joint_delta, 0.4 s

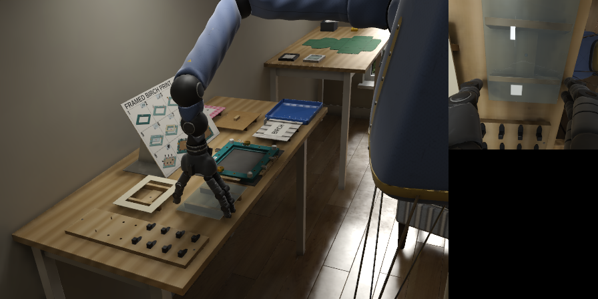R joints 92 27 -117 112 -65 -8 4, 642 -78 36, 0 0 -100, -98 20 0, 152, tips 0 -92 176, 15 91 178, -15 91 178. Torso joints 822. Base. Camera 228 1042 773, 26 -87 -43, -96 -26 -6

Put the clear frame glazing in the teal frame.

R495500500494503503494500t500500500i500499500m500500500
